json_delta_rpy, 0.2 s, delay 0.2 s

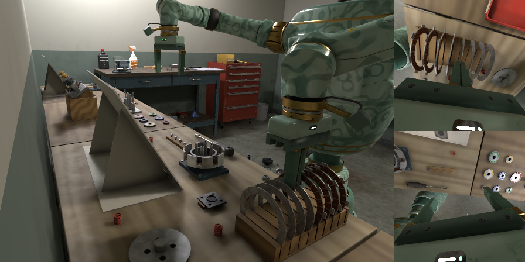R 501 -367 261, 0 0 -100, 36 -93 1, 110. L 541 259 116, 0 0 -100, 100 2 0, 1. Base. Camera 907 526 342, -49 -82 -31, -86 51 2

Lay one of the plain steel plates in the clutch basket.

{"left": {"position": {"x": 0.6, "y": -20.2, "z": 24.7}, "grip": 0.00}}
